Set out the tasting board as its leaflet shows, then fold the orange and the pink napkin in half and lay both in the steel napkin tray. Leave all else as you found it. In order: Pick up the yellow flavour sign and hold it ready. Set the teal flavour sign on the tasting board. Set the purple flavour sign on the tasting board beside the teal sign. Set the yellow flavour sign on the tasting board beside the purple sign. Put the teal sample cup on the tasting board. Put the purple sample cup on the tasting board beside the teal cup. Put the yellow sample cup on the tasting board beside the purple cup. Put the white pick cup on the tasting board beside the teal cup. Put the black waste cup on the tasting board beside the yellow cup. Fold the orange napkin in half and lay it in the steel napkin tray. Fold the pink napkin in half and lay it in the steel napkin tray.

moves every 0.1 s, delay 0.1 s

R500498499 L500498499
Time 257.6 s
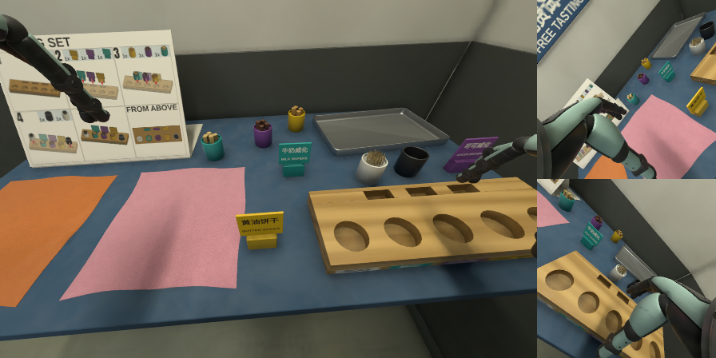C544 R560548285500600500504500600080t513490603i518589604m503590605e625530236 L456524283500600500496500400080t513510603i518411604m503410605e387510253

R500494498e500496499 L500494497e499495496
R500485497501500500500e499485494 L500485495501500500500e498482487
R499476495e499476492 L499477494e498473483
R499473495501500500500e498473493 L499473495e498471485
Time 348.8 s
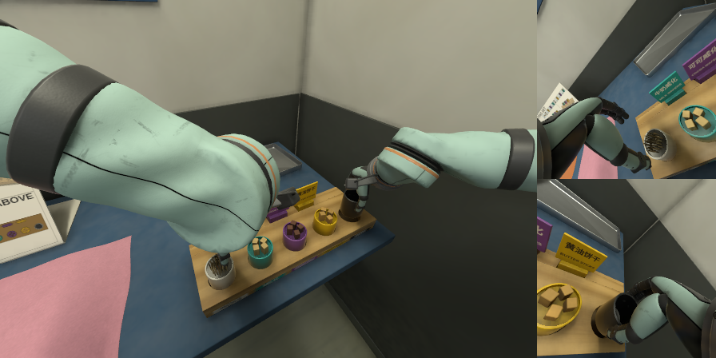C538 R548586337500600500504500600043t512511604i518567605m504566605e604525267 L474572299496600496567500426064t513499605i517423605m504422606e431489263

R500501500
R500503500499500501500
R500503499
R500503499
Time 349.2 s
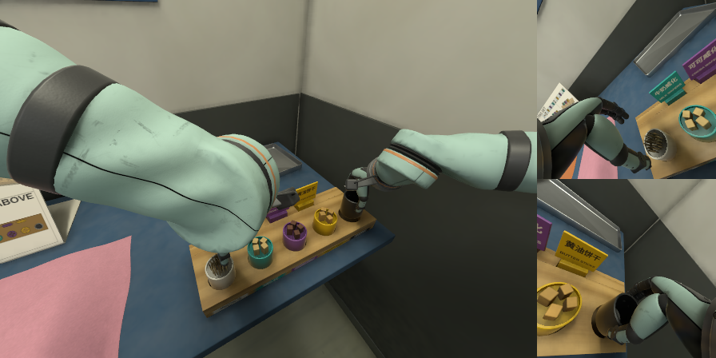C538 R548587337499600499504501600043t511511604i518567605m504566605e605526268 L474572298496600496567500426064t513499605i517423605m504422606e431489263

R499504499
R499504499
R499504499
R499504499
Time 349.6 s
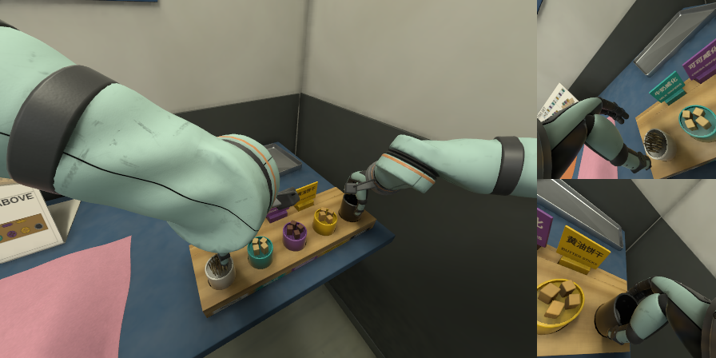C538 R548589337499600499504501600043t511511604i518567605m504566605e605527268 L474572298496600496567500426064t513499605i517423605m504422606e431489263

R500504499
R500503499
R499503499
R499504499t503528493
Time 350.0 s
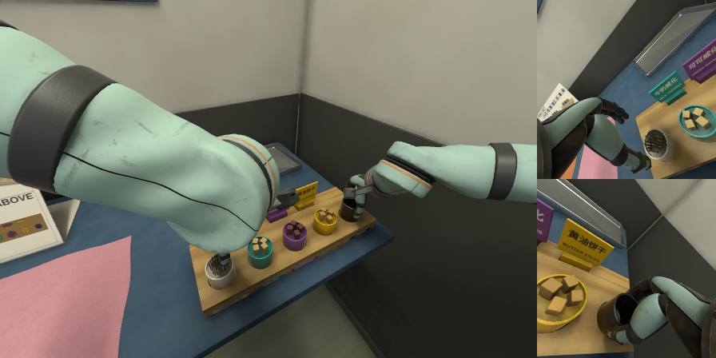C538 R548592337499600499504501600043t511511604i518567605m504566605e605528269 L474572298496600496567500426064t513499605i517423605m504422606e431489263

R499503499
hold
hold
Rt502519497i500487498m500493499
Rt500504500i500497500m500498500
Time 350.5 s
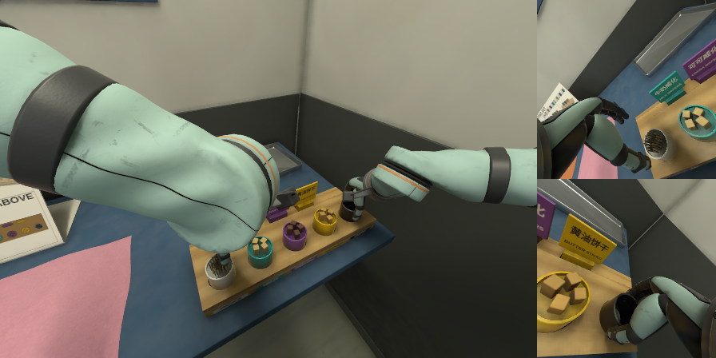C538 R548593338499600499504501600045t511510605i518567605m503567606e605528269 L474573299496600496567500426064t513499605i517423605m504422606e431489263

Rt500499500i500501500m500501500
Rt500499500i500502500m500502500
Rt500499500i500502500m500502500
Rt500498500i500502500m500503500
Rt500494500i500506500m500506500
Rt501492500i499509500m500508500
Rt501494500i499506500
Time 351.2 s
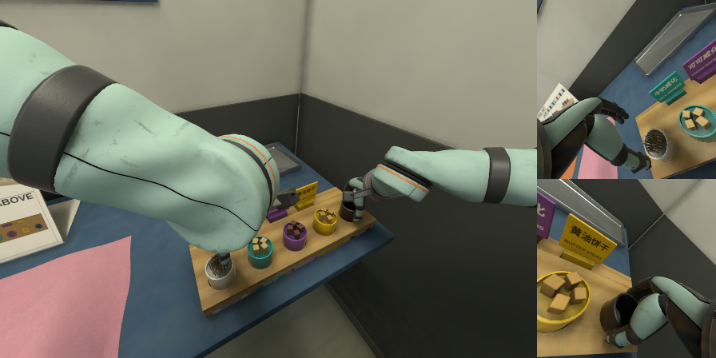C538 R548593337499600499504501600060t512502605i518576605m503575606e604528269 L474572298496600496567500426064t513499605i517423605m504422606e431489263

hold
Rt501500500
hold
R500494499
R500483499
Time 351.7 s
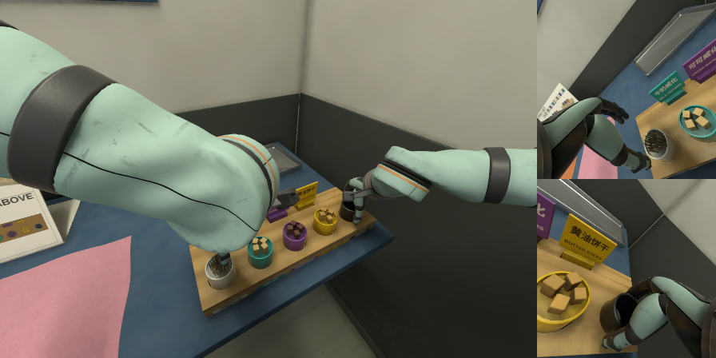C538 R548593337499600499504501600063t513501605i517577605m503577606e605528269 L474572298496600496567500426064t513499605i517423605m504422606e431489263

R499474498
R497472496
R494472493
R486472485
